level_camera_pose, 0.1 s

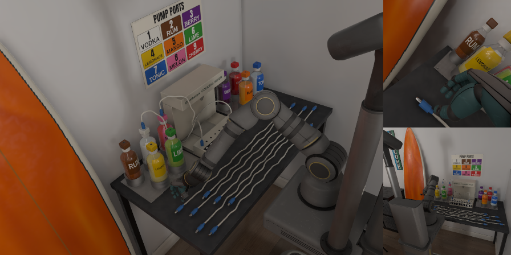R -160 1004 844, -7 99 -8, -74 0 67, 24, tips 13 21 105, 20 58 105, 5 57 106. Base. Camera 1072, -7 62 78, 99 11 0
R460751461493599492426500567024t500500500i500500500m500500500 B500500500

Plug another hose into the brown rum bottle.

R460762461493599492426500567024
